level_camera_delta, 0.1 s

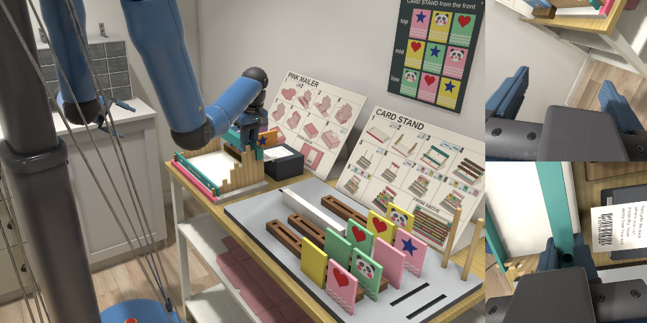R 13 536 1208, -8 99 15, 85 -1 53, 21. L -429 536 1415, 86 50 11, -38 77 -52, 94. Base. Camera 666, 0 44 90, 100 1 0

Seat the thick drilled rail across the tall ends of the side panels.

R499515494499500500490 L501500500500500500500 B500500500
